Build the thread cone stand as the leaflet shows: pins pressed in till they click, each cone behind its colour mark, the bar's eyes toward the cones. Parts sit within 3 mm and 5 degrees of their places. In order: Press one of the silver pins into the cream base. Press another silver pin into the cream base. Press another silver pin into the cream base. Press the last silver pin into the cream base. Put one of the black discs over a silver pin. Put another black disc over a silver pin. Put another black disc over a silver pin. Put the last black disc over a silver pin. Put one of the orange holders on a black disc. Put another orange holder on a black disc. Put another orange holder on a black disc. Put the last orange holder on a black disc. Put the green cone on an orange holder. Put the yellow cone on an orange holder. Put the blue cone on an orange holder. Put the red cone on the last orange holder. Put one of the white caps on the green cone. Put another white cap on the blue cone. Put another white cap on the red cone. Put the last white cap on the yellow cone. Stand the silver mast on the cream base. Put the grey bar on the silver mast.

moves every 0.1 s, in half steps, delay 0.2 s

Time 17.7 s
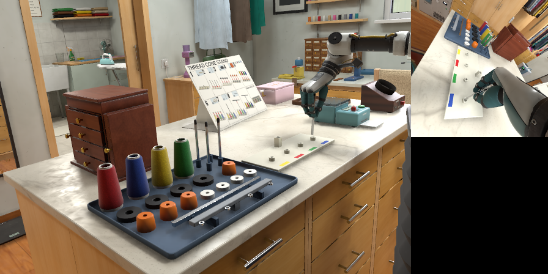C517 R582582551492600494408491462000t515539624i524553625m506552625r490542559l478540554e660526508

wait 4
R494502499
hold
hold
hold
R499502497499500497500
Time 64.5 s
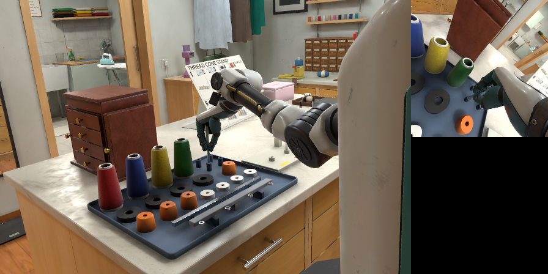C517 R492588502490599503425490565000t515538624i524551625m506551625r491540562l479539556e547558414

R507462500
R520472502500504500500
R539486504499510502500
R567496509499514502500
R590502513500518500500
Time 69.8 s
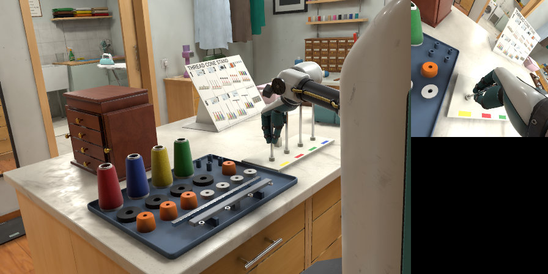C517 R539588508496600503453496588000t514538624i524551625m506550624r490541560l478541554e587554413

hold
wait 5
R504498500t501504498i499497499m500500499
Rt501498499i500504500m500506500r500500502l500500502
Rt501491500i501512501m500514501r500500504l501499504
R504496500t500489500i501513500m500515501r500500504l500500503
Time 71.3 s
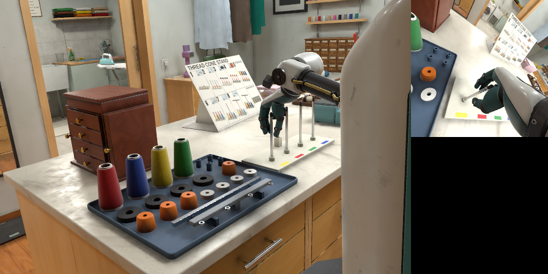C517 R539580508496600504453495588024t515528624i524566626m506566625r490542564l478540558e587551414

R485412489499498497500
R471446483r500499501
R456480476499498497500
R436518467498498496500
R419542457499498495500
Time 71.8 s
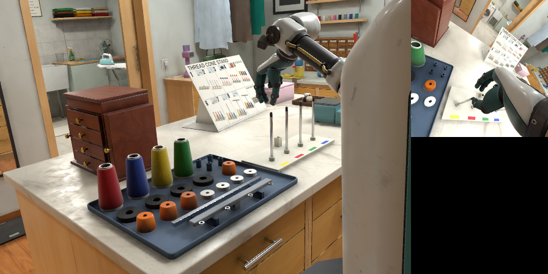C517 R537558507497600504453495588025t515527624i523566625m506566625r490541565l479539560e580546418

R410552447
R412552441499498497500
R416548434
R419548429501500503500
R425544423501502505500
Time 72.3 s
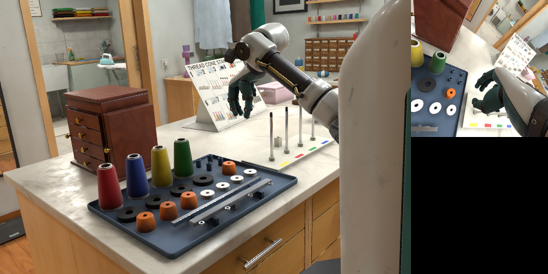C517 R515565495500600503451498587025t515527624i523566625m506566625r490540566l479539560e568558415

R433538424501502505500
R445530435499502506500
R463522453
R482514475498502503500
hold
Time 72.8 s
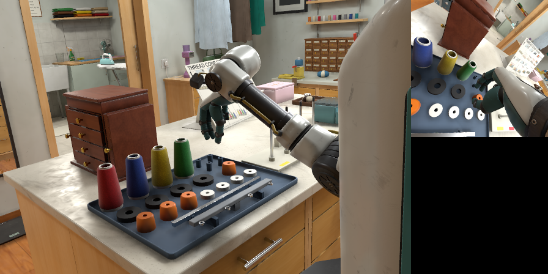C517 R495574477497600504452495588025t515527624i523566625m506566625r490540566l479539560e558572406

R506504501
R506504501500500500500
hold
hold
Rt500499501i500502501
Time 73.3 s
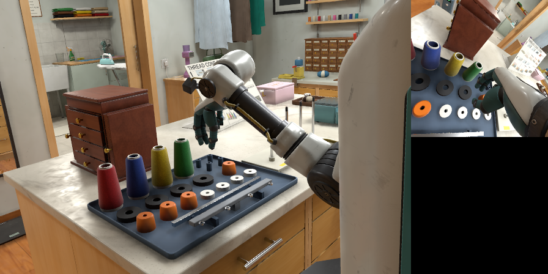C517 R492576473496600503453495588025t515527624i523566625m506566625r490540566l479539560e555574404

Rt500491502i499512503m499493496
Rt500477502i497525502m499481478
Rt500467499i493532498m500479462
Rt500470497i493527496m500485460
Ri496516496m500497475
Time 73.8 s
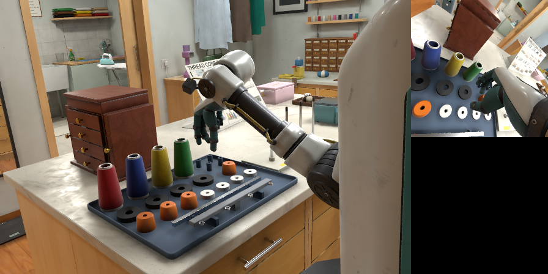C517 R492576473496600503453495588041t515512627i522585628m506552611r490540566l479539560e555574404

Ri498506498m501499490
Rm501500495
Ri499500500m501500496
R503504499t500505501i499490502
R485510486499506506500t500511501i499484502m500500498
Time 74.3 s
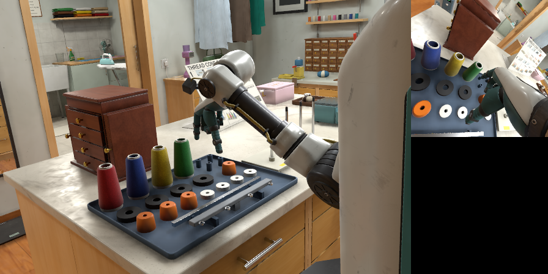C517 R492576473496600503453495588071t515488623i516606624m506543577r490540566l479539560e555574404

R464518470496512511500t501515501
R441528451493518519500t500505501i500497501m500500499l500500499
R426534440491522523500t500503500i500498500l500500499
R419536436490526524500t500502500
R417536435490526524500t500507500i500493500m500500498r500501498l500501498
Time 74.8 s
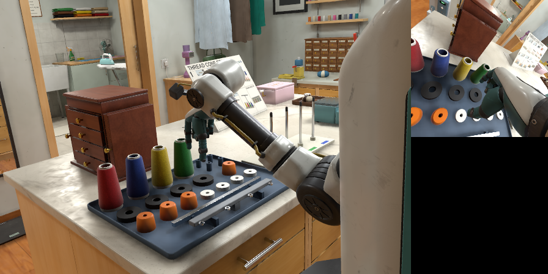C517 R482580466486599501462494592053t515500625i515592626m506544574r490540566l479539559e549579399

R417536435492526525500t500502500i500500499m500500501r500501500l500500501
R417538433492526525500t500502500i500499500m500500501l500500501
R417536435492526525500t500504500i500496500m500500498r500500498l501500499
R423536438490524524500t500500499i500501500m499500500r500500501l501500500
R439530450492518521500m500500501
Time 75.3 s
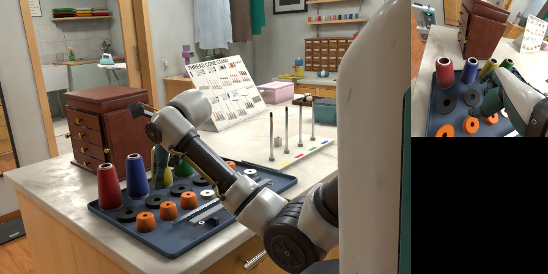C517 R459588449465594499486496599046t515505625i515588626m506544574r490541566l478539559e531587379

R457522463495514513500t500497500m500500502
R480512483498508508500l500500501
hold
hold
R504502500
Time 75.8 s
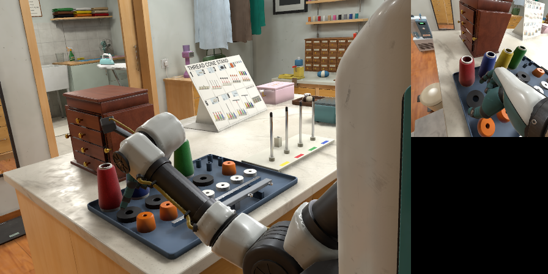C517 R445593439453588500499499600048t515504625i515589625m506544574r490541566l479539560e521589364

hold
hold
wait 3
R505502503
hold
R505502503
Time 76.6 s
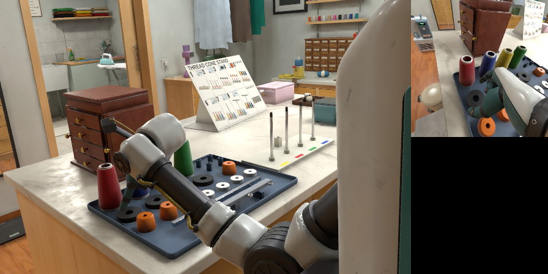C517 R445593439453588500499500600048t515504625i515589625m506544574r490541566l479539560e521589364

hold
hold
hold
R502516501498500499500
R502534501
R502544501
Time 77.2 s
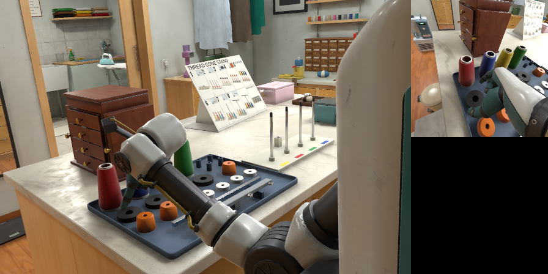C517 R446594439453588500499500600048t515504625i515589625m506544574r490541566l479539560e521589364

R503540499
R503532499
R504524500
hold
R503504502
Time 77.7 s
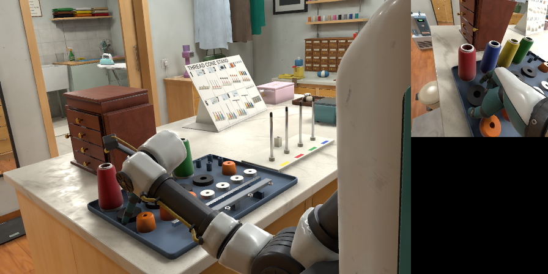C517 R445603439454589499499500600048t515504625i515589625m506544574r490541566l479539560e523591363

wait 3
R504502500t500503500i500495500
R504504500
Rt500503500
Rt499504500i500495500
Ri500495500
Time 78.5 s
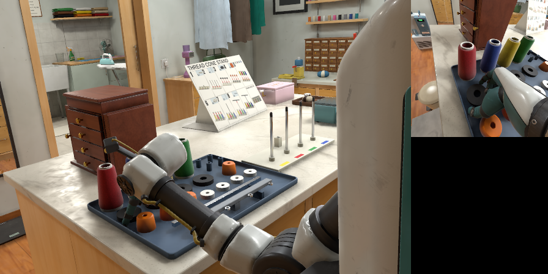C517 R445604439453588499499500600044t516505625i515584625m506544574r490541566l479539560e524591363

hold
Rt500503500i500495500
Rt500503500i500495500
Rt500504500i500495500
Rt499501500i500497500
Rt500507500i501492499m500500498r500500498l500500498
R503500499t500513499i501487498m500500497r500500497
R504484500t500515499i501486498m500500497l501500497
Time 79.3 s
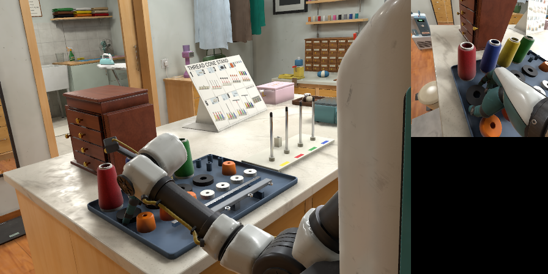C517 R445603439453588500499500600038t515509625i515579626m506544574r490541566l479539560e524591363

R507464504t500516499i501485498m500500497r500500497
R523452516500502500500m500500497r500500497l501501497
R542456532500504500500m500500497r500500497
R564460549500506500500m500500497r500500497l500500498
R580462561500508500500m500500497r500500497l500500498
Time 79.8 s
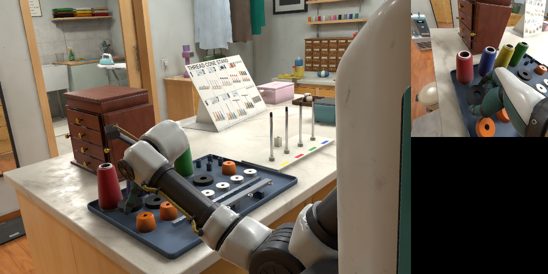C517 R448596441454589500500500600036t515510625i515577625m506544569r490541562l479540556e523590364

R590462567500508500500
R592464568500508500500m500500497r500501497l500501498
R592464568500508500500
R590466567499510502500
R590466567500510500500m500501498r499501499l500501499
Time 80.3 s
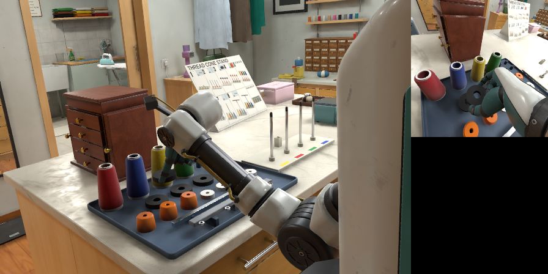C517 R468586457454589503507500600036t515510625i515577625m506544565r490541558l479540553e537589381

R592466568500508500500
R592464568500508500500
R592464568500508500500r500501499
R593466566500508500500
R593468566500510500500
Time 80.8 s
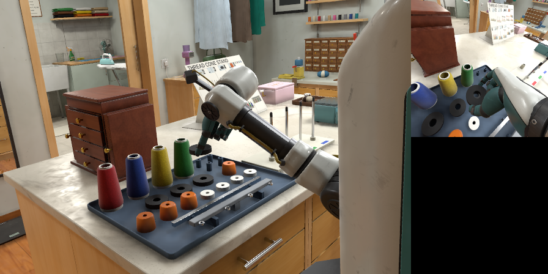C517 R490577474454589506514500599037t515510625i515577625m506545563r490542557l478542551e560580399

R595466567500510500500
R595466567500508500500
R596466566500508500500
R595468563500508500500
R595468563500510500500
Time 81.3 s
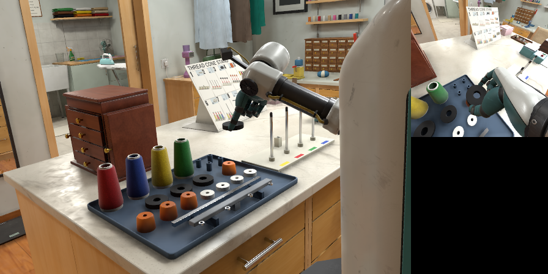C517 R513567491455589510522500598037t515510625i515577625m506545563r490543556l478542551e583562410

R593468564500508500500
R591468563500508500500
R590468564500508500500
R590468567502510501500
R586474562502508501500
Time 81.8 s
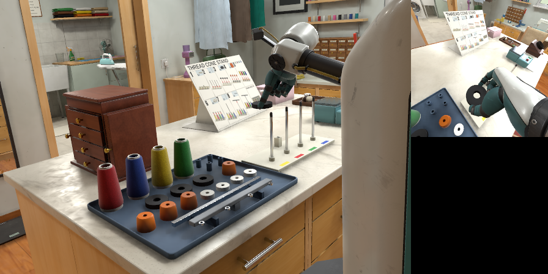C517 R535558509456589513529501596037t515510625i515577625m506545563r490543556l478542551e595545414

R572488551501508498500
R552506538501506498500
R531532523
R519552511
R510578503
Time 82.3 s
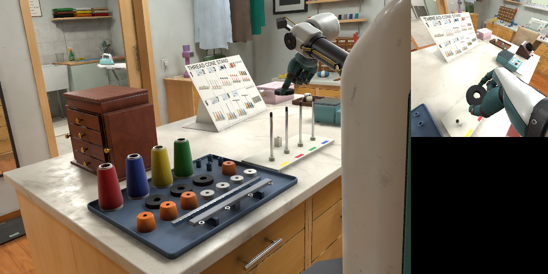C517 R553554522456589516535501594037t515510625i515577625m506545563r490543556l478542551e586543418

R506596501
R503606499
R503608499
R503608499
R502602501
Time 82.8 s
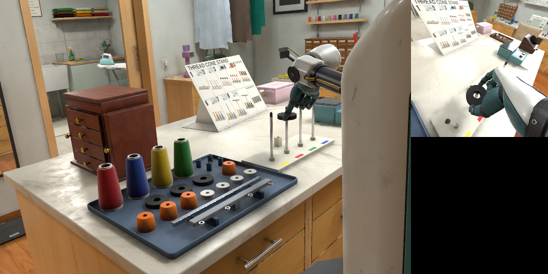C517 R554576523457589516535500594037t515510625i515577625m506545563r490543556l478542551e589548415

R502586501
R502564501
R503536502
hold
R503502502
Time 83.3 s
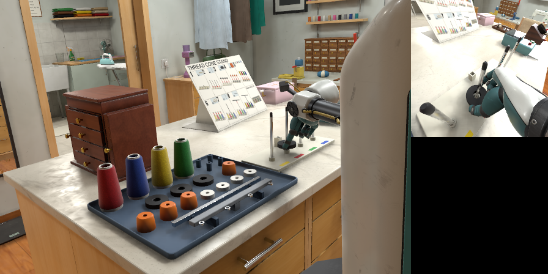C517 R554597523457589516535500594037t515510625i515577625m506545563r490543556l478542551e585557412

hold
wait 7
R502506504
R501508505
R502510504
R503512502
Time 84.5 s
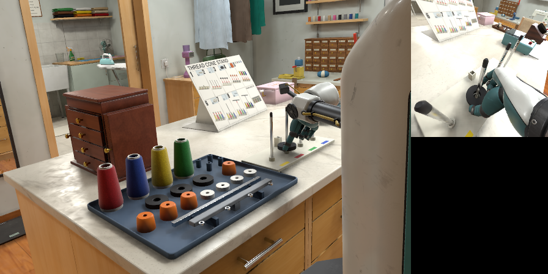C517 R554597523457589516535500594037t515510625i515577625m506545563r490543556l478542551e584558412

R503514502
R503514502
R503516502
R503520502
R502516501
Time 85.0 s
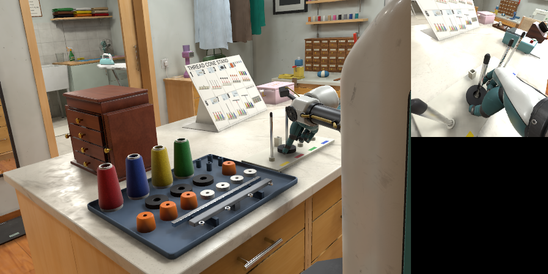C517 R554600523457589516535500594037t515510625i515577625m506545563r490543556l478542551e582559412

hold
R503506502
hold
hold
hold
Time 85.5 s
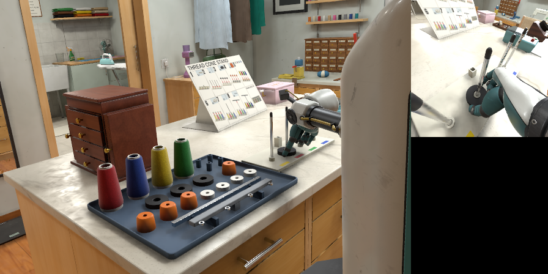C517 R554601523457589516535500594037t515510625i515577625m506545563r490543556l478542551e582559412

hold
Rt500508499i501493499
R503504502t499500500i500499500
Rt500498500i500502500
R503500502t500496500i500504500
R503478502t500494500i500510500m500499503r500499502l500499502
R502450504i500510500m500499507r500497503l500499504
R502418504t500501500i500506500m500498507r500498506l500499503
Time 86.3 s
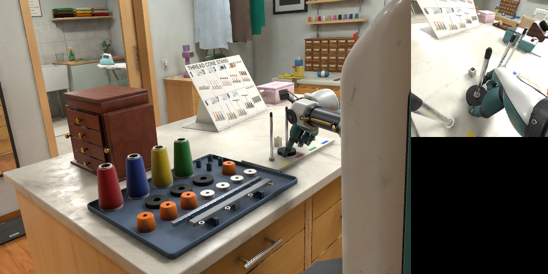C517 R554601523457589516535500594040t515507625i515579625m506545563r490543556l478542551e582559412

R502398501i500501500m500500507r500499504l501498503
R504386500m500500505l501498503
R503386499r500500502l501499503
R496390495m500500502r500500502
R485396489499498502500r500500502l500500502
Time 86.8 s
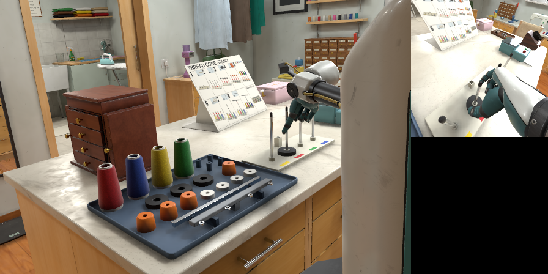C517 R554580523457589517535500594045t515506625i515588625m506543572r490540562l479539556e588551414

R470424476499496502500r500500502
R454458464500494500500r500500502
R437496449500492500500r500500502
R423522438499490502500
R417538433497488501500
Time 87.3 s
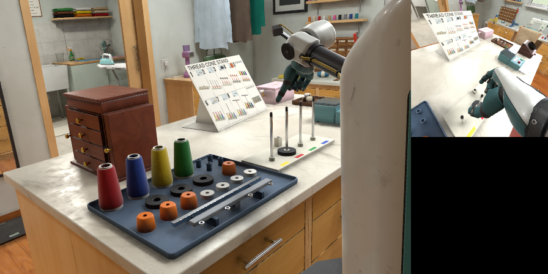C517 R547557519456589515533500594045t515506625i515588626m506543574r490540565l478539559e589544416

R417542433499488502500
R417544433499490502500
R416544434500490500500
R416542434500490500500
R416542434499488502500
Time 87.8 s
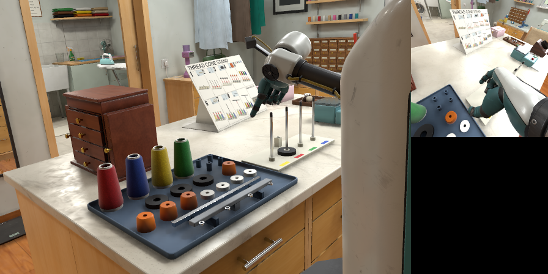C517 R525565502455589511525500597045t515506625i515588626m506543574r490540566l478539559e592551413

R416542434499488502500
R415540436499490502500
R416540437500490500500
R416542437500490500500
R416544434500490500500
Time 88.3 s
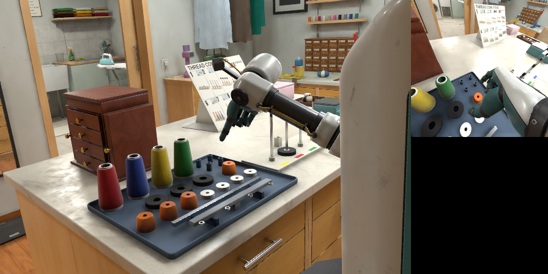C517 R502575485454588507516501599045t515506625i515588626m506543574r490540566l478539559e575570407

R416542434499490502500
R416542437499490502500
R415542436500490500500
R418540438502490501500
R422540440500490500500
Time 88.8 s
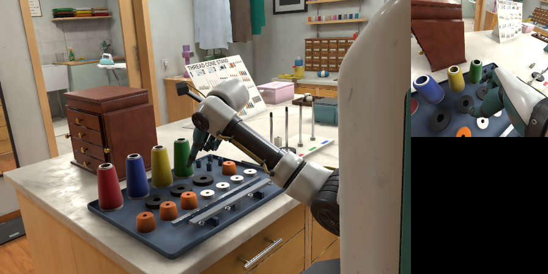C517 R479585469453588503507501600045t515506625i515588626m506543574r490540566l478539559e552584393

R438534452499492502500
R453524465499494502500
R480514483
hold
hold
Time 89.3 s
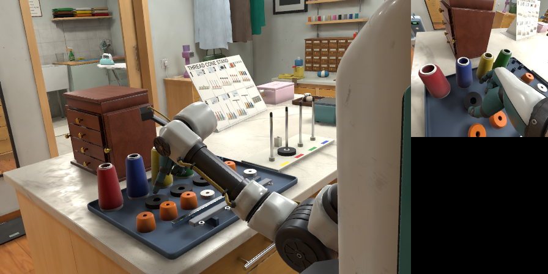C517 R460593455453588499500501600045t515506625i515588626m506543574r490540566l478539559e535589379

hold
R504502500
hold
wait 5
R506518501
R506534501503500499500
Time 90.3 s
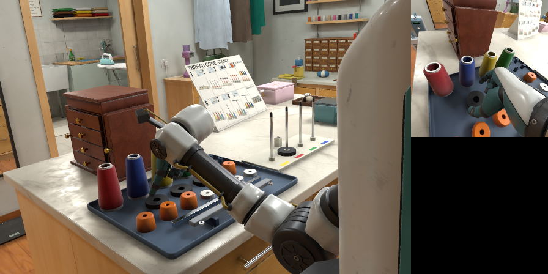C517 R459594454453588499499501600045t515506625i515588626m506543574r490540566l478539559e534589378

R506544501
R504538500
R504532500
R503522499
R503512499
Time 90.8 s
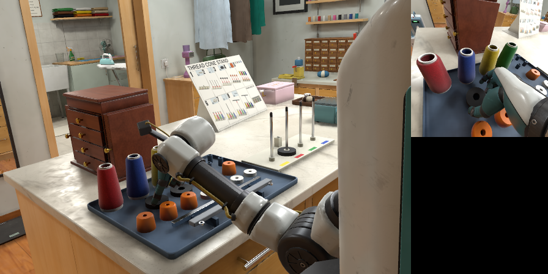C517 R460601454454589500499499600045t515506625i515588626m506543574r490540566l478539559e536591376

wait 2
R503504502t499504500i500496500
hold
Ri500496500
Rt499504500i500495500
hold
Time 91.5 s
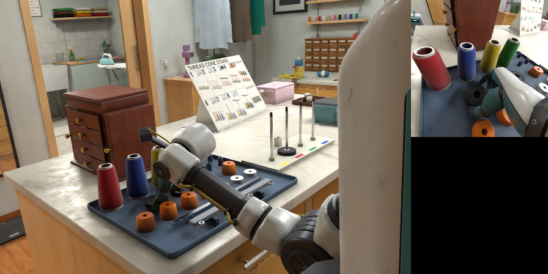C517 R459603454453588500499500600042t515507625i515584626m506543574r490540566l478539559e537592375

Ri500495500
Rt499504500i500495500
Ri500499500
Rt500504500i501496500r500500499
R504502500t500510500i501490499m500500497r500500497l501501498
R508490502500502500500t500515499i501485498
R512476507500504500500m500500497r500500497l501501497
R530464520500512500500t500516498i501485497m500500497r500500497
R552460533499522502500m500500497r500500497l500500498
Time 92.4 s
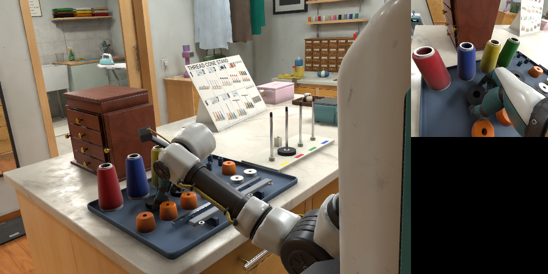C517 R460603454454589500500500600036t516510625i515578626m506543572r490540564l479539557e537592376

R575456546499530502500m500500497r500500497l500500498
R588454556500536500500m500500497r500500497l500500498
R593454559500538500500
R591452558500540500500m500500497r500501497l500501498
R591452558500540500500
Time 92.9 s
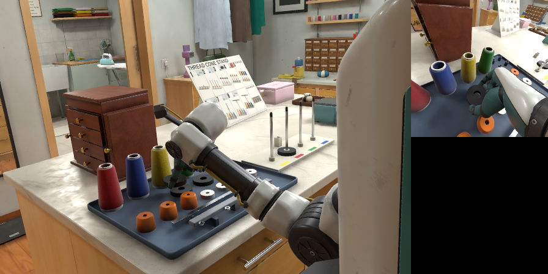C517 R473592463454588509520500598036t515510624i514578625m506544568r490540560l479540554e543589384

R591454558501538498500
R593456559501538498500m500501498r500501499l500501499
R591454558500540500500
R590454560500540500500
R592454561500540500500m500501499r499501499
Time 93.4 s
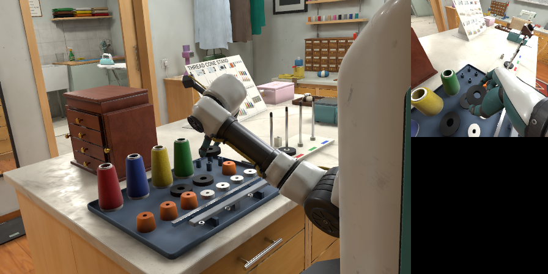C517 R496580479460588525552500585036t515510624i514578625m506544564r490541557l478541552e552582396

R593454559500538500500
R591454558500538500500
R591454558500540500500
R589456557500540500500
R584462554501536498500
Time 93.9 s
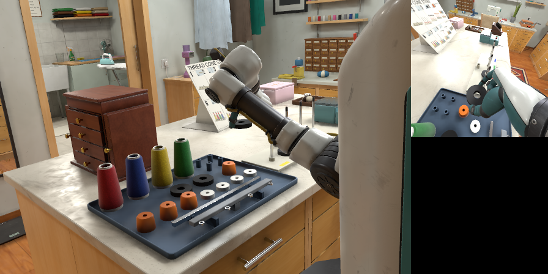C517 R519567494470588536578500563037t515510624i514578625m506545563r490542556l478542551e558570408

R577472550501532498500
R554496534500524500500
R533520519500514500500
R515554506
R508580502
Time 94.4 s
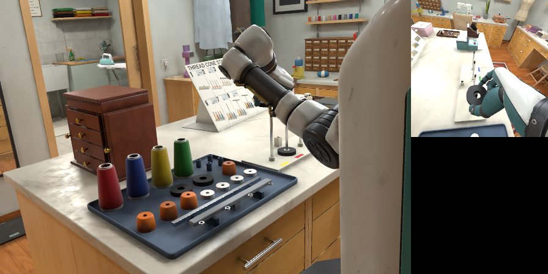C517 R538559507482588543593500537037t515510624i514578625m506545563r490542556l478542551e556558415

R504600500
R504606500
R503608499
R503604499
R503590499
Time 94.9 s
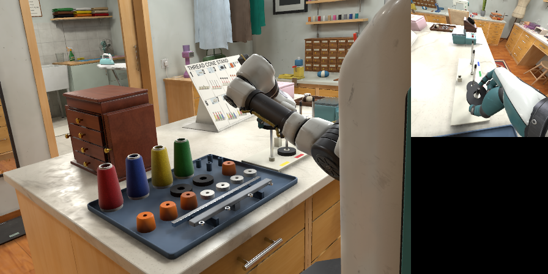C517 R540578508484589544594500535037t515510624i514578625m506545563r490542556l478542551e560566411

R503564499
R503536499
hold
hold
hold
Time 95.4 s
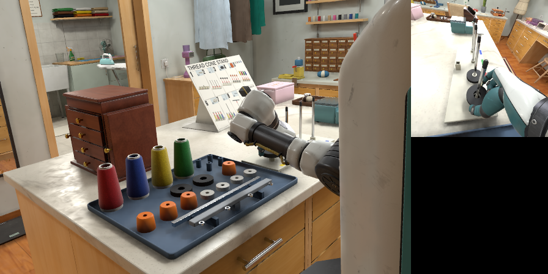C517 R540597508484588544594500535037t515510624i514577625m506545563r490542556l478542551e560572407

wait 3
R503504502
R503506502
R502508501
R503510499
R504510500
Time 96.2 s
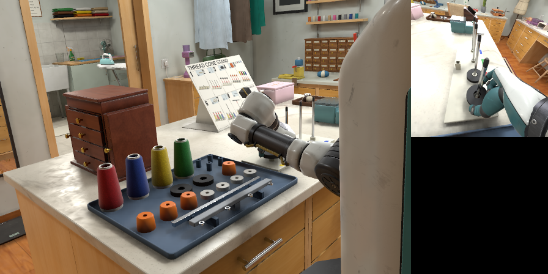C517 R540597508484588544594500535037t515510624i514577625m506545563r490542556l478542551e560572407

R504514500
R503518499
R503520499
R503514499
R503508499
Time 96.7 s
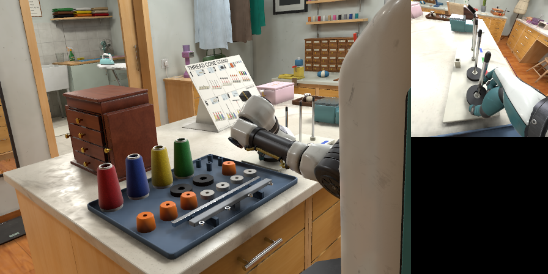C517 R540600508484588544594500535037t515510624i514577625m506545563r490542556l478542551e559572406

hold
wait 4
Rt499508500i501493500
R504502500t500499500i500499500
Rt500498500i500502500
R504500498t500496500i500504500
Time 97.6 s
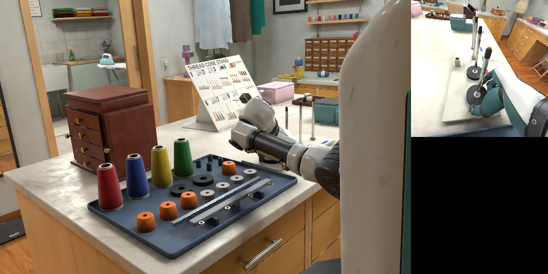C517 R540601508484588544594500535037t515510624i514578625m506545563r490542556l478542551e559573406

R503488483t500492500i500511500m500499503r500499502l500499501
R500476465500496500500t500494500i500510500m500499506r501497503l500498504
R486472448500492500500t500498500r500499506l500499503
R468476440500486500500t500502500i501502500m500500506r500499504l501499505
R441484438500480500500i501500500m500500505r500500503l501499504
R423492438499476502500m500499505r500500502l501499504
